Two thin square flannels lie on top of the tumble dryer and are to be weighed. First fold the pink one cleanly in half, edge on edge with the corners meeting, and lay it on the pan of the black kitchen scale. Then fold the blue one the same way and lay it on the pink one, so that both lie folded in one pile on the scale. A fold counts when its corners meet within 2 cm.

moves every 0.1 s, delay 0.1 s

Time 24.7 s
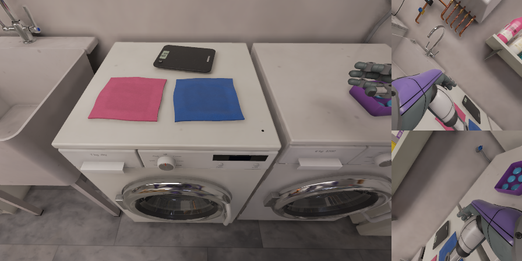C550 R573547321411513544546521587096t515488623i521606624m504606625r487607622e610569210 L408533307583523551553496416096t515512623i521394624m504394625r487393622e402589234

hold
Lm500502500
Li498500500m500519499r500511501
L500500500i496500500m500544485r500542494
Li495500500m502556462r502564467
Lm502543456r503553448
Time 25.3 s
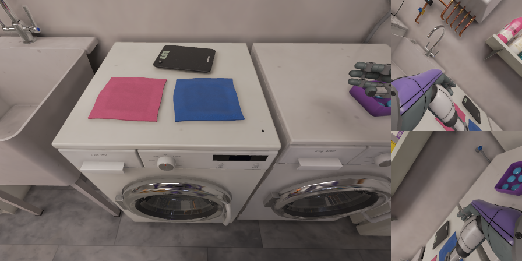C550 R573547321411513544546521587096t515488623i521606624m504606625r487607622e610569210 L408533307583523551553496415081t515512623i518394624m504437611r488435615e402589234

Li498500500m502519467r503526454
Lr501503475
Lm500501493r500500491
Lm500500496r500499496
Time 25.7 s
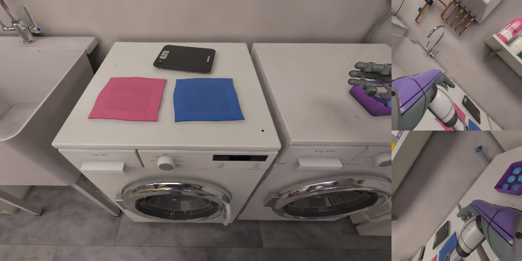C550 R573547321411513544546521587096t515488623i521606624m504606625r487607622e610569210 L408533307583523551553496415072t515512623i516395624m506456578r490460568e402589234

Rm500498500 Lr500500498
Ri498500500m500481499r500489501
Ri496500500m500456485r500458494
Ri495500500m502444462r502436467
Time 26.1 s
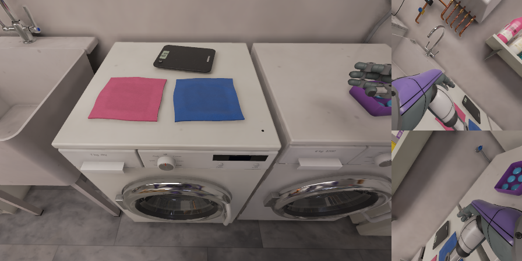C550 R573547321411513544546521587093t515488623i519606624m504586623r487592623e610569210 L408533307583523551553496415072t515512623i516395624m506456575r490460566e402589234

Rm502457456r503447447
Ri498500500m502481467r502475456
Rm501495486r501496477
Rm500498493r500499493
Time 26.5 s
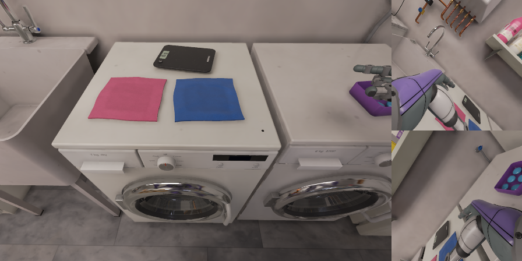C550 R573547321411513544546521587071t515488623i516604624m506544580r490540573e610569210 L408533307583523551553496415072t515512623i516395624m506456575r490460566e402589234

Ri499499500m500500495r500500495
R488503505500498498500t500506501i499494501 L501505507500502502500t500494501i499506501
R469508512500496494500t500511501i500489501 L502513517499505505500t500489501i499511501
R456512517501494491500t500512501i500486501 L502518525499508507500t500488501i500511501
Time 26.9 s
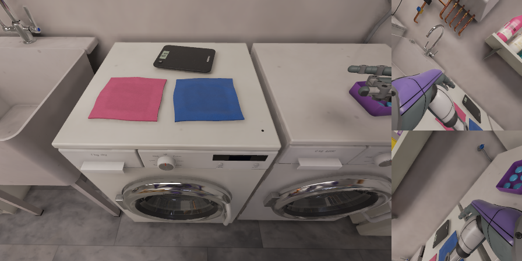C550 R567548323410516541544519588063t515493624i515599625m506544574r490540567e611567213 L409536310584526548550497414063t515507624i515401625m506456575r490460566e401589235

R452513518501493490500t500513500i500487500 L502520527499508508500t500487500i500512500
R453513518501493491500t500513500i500487500e505493538 L503519526499508508500t500487500i500513500
R453513518500494491500t500512500i500495500e495506543 L503519526498508507500t500491500i500506500
R453513518500494491500t500507500i500495500e486517545 L502519526499507507500t500485500i501514500m500500498r500500499
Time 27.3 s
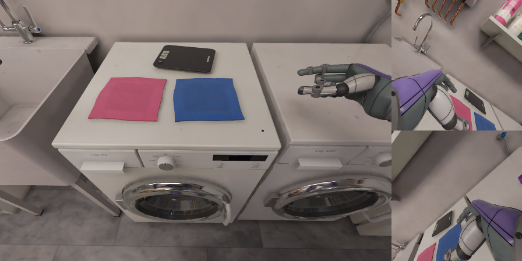C550 R547555330410528532537513592040t515509624i515583625m506544574r490540567e613564228 L410544321586536537539500408041t515492624i515415625m506456575r490460566e399587239

R452513518501493490500t500502500e479522547 L503519526499507508500t500497500i500503500m500500499r500501500
R452512518501493490500t500509499i501488499m500500499r500501498 L503520526499508508500t500492500i500509500r500500499
R452512518501494490500t500501500i500499500m500499500r500500499 L503519526499508507500t500502500i500498500r500500501
R451512518501494491500t500508500i500492500r500500499 L503519526499507507500i500498500
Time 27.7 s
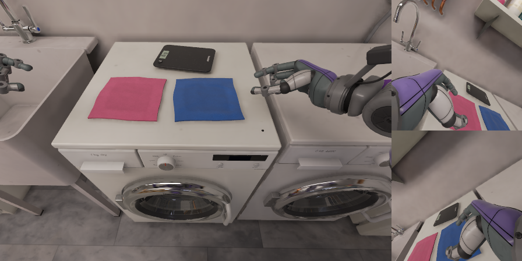C550 R527560338412541524529507595029t515516624i516576625m506544573r490540565e603573248 L411553332585546525527503404030t515484624i515423625m506456574r490460566e397583245

R452512518500493491500t500497501i500505501m500500501r500500501 L503519525499507508500
R452513518500493490500i500503500 L503519525499508508500
R453513517501494490500t500496500 L503518526499508507500
R452513517501494491500 L503519526499507507500
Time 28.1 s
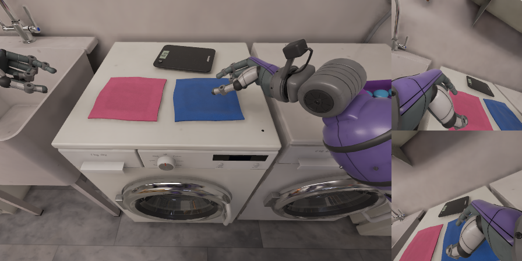C550 R506566345417553516520503598033t515514625i515580625m506544574r490540566e589576265 L413562343582556514515503401034t515487624i515419625m506456574r490460567e395578253

R454512518500494491500 L503519525499507508500
R453512518500494491500 L504519526499507508500
R452513518501493491500 L504519527499508508500
R453513517501493491500 L504519526499508507500
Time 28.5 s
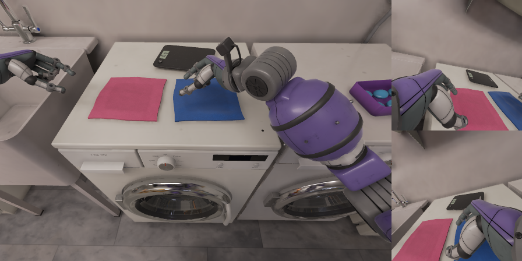C550 R486572352423564508510500599034t515513624i515580625m506544574r490540566e573574279 L414570354576565504503503400034t515487624i515419625m506456574r490460567e396573263

R453512517501494491500e457490523 L504519525499507507500
R465509513501496493500 L503514518499505506500
R484504506 L501506508
R498501501
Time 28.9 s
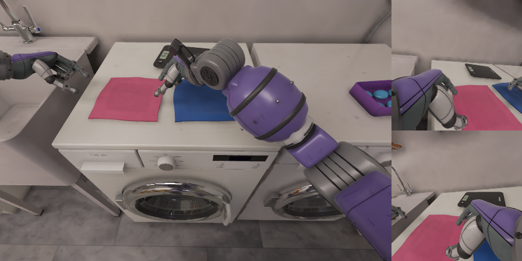C550 R472577358430571503503499600034t515513624i515580625m506544574r490540566e560571286 L415577361571570497495501400034t515487624i515419625m506456574r490460567e399569271

hold
hold
hold
R493510504e499495504 L509510503
R486521508499500500500e496491508 L517520506
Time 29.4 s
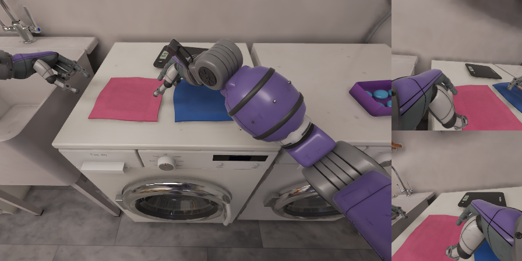C550 R472577358429571504504498600034t515513624i515580625m506544574r490540566e560570287 L415577361571571498495501400034t515487624i515419625m506456574r490460567e399570271

R484524510e494491508 L519525508
R487522509 L516522507501500500500
R491519506 L513519504
R494517503500499500500 L509517503
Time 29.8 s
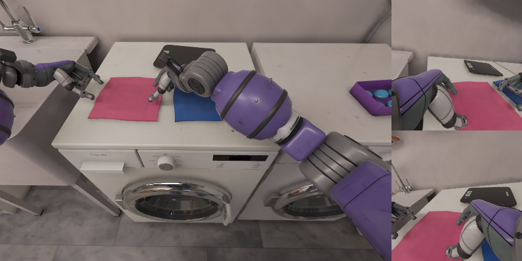C550 R466587362429571503504499600034t515513624i515580625m506544574r490540566e556569288 L423586364571571498495502400034t515487624i515419625m506456574r490460567e403574271

R497514502 L504515502
R499512501500500500500 L501512501
L500506500
Rt499500500 L501503499
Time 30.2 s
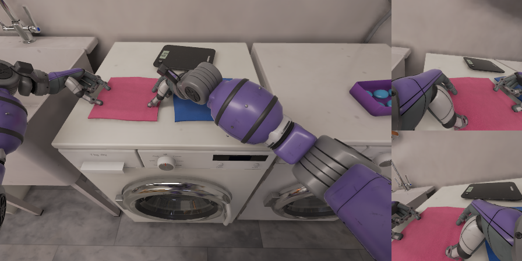C550 R465591362429571502503499600034t516513624i515580625m506544574r490540566e555570288 L424592364571571498495502400034t516487624i515419625m506456574r490460567e405576271

R500504500 L501503500t498501500
Rt498499500
Rt498503500i499497500 Lt498497500i500503500
R500503500t498505500i499495500 Lt498495500i499505500
R500502500
Ri500495500 Li500505500
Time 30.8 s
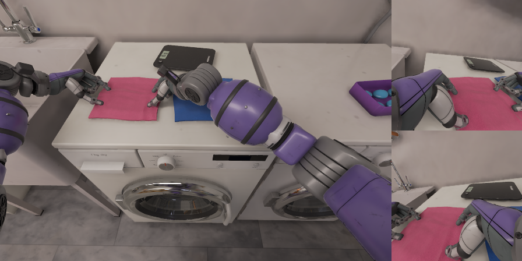C550 R465591362429570503503499600031t517515624i515578625m506544574r490540566e555570288 L424592365571570498495502400031t517485625i515422625m506456574r490460567e405576271

Rt499504500i500495500 Lt498496500i500505500
Rt499504500 Lt498496500i500505500
Ri500496500 Lt498496500i500505500
Rt498505500i499496500 Lt498495500i500505500
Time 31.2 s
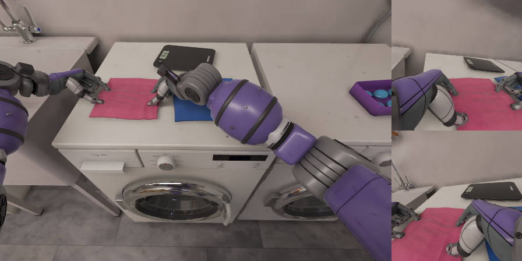C550 R465591362429570503503499600025t517518625i515574625m506544574r490540566e555570288 L425592365571570498495502400026t517482625i515426625m506456574r490460567e405576271

Ri499496500 Li500505500
Rt498505500i499495500 Lt498495500i500505500
Rt498505500i500495500 Lt497495500i499505500
Rt498505500i500494500 Lt497494500i499506500
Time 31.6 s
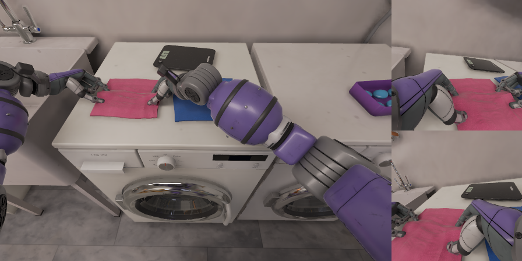C550 R464591362429570503503499600020t516522625i515571626m506544574r490540566e555570288 L425592365571570498495502400020t518478625i516430626m506456574r490460567e405576271

Rt499506500i500494500 Lt498494500i500506500
Rt499506500i500494500 Lt498493499i500507499
Rt498506500i500494500 Lt498492499i500507499
Rt498506499i500493499 Lt498493499i500506500
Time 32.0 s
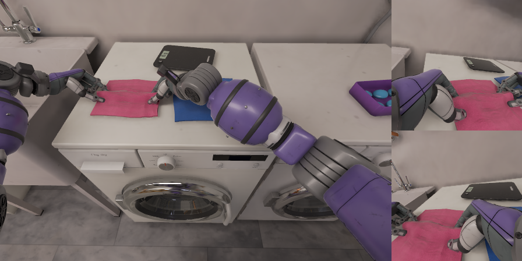C550 R464591362429570503503499600012t517527625i515565626m506544574r490540566e555570288 L425592365571570498495503400012t517473625i516436626m506456574r490460567e405576271

Rt498507499i500493500 Li500504500
Rt499507499i501494500 Lt498495500i500504500
Ri501495500 Lt498495500i501505500
Rt499505500i501494500 Lt498495500
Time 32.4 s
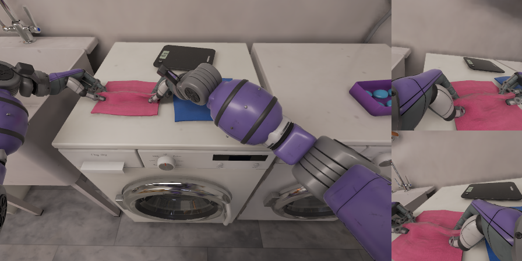C550 R464591362429570503503499600003t516533625i516558626m506544574r490540566e555570288 L425592365571570498495503400005t517468625i516441625m506456574r490460567e405576271

Rt498505500i500494500 Lt498493499i501505500
Rt498506500i500493499 Lt498492499i500506499
Rt499508499i500496499 Lt498492499
Rt500512496i502489496 Lt500481493i503519493m500500499r500500498
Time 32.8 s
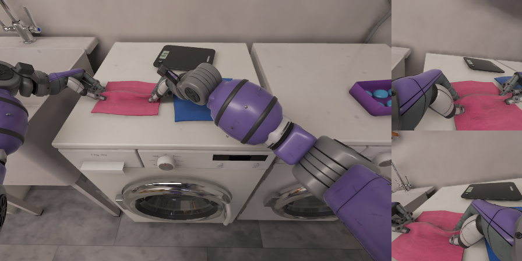C550 R464591362429570503503499600000t516535626i516554626m506544574r490540566e555570288 L425592365571570498495503400000t517465626i516444626m506456574r490460567e405576271

Rt502529488i506471487m500500497r500500497 Lt503464483i507535482m500500497r500500497
Rt504543476i509457473 Lt505454472i510545469
Rt505547472i511454468m500500497 Lm500500497r500500497
R500499498m500500497r500500497 L500499498m500500497r500500497
